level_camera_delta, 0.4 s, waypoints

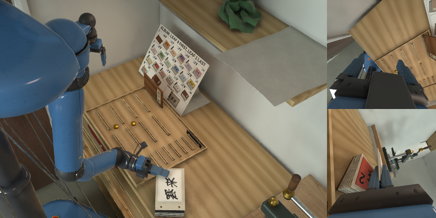R 20 1244 841, 93 6 -35, -1 -98 -17, 9. L -330 1110 1406, 0 100 0, 98 0 -21, 94. Base. Camera 2136, 1 72 70, 100 -1 0

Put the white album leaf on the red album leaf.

R500505501500500500492 L500500500
